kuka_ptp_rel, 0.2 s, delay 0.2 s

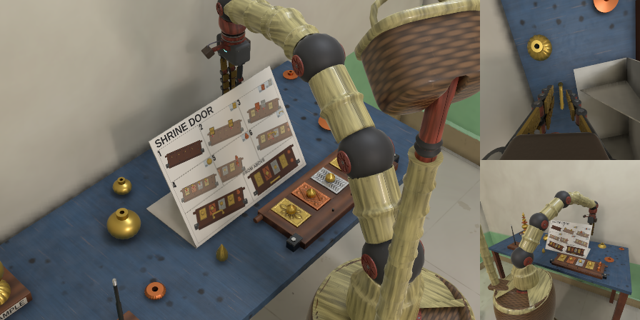R joints 32 38 13 57 0 73 81, 665 -387 138, -1 1 -100, -92 38 2, 28. Torso joints 93. Base. Camera -198 1003 1422, 38 -62 -69, -85 -52 1

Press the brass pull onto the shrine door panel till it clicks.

PTP_REL {A1 -1.15, A2 -0.31, A3 0.87, A4 1.05, A5 0.04, A6 -1.62, A7 1.12}
